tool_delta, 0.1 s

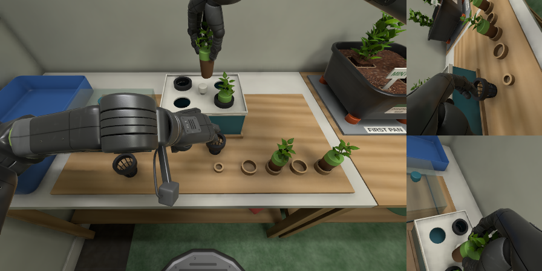R 6 191 386, 0 100 -1, -64 1 77, 26, tips 15 25 124, 21 66 125, 5 66 125, -12 59 121, -27 62 110. L -25 360 253, -16 91 37, -92 0 -39, 74, tips 15 -2 125, 24 -91 125, 6 -91 126, -10 -40 66, -22 -39 59. Base. Head 0 41. Camera 1245, 0 79 61, 100 0 0

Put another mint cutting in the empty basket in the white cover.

R498556504499500502485t500511498i500493498m500496498r500500500l500500500 L500500500500500500501t500500500i500500500m500500500r500500500l501499500 B500500500
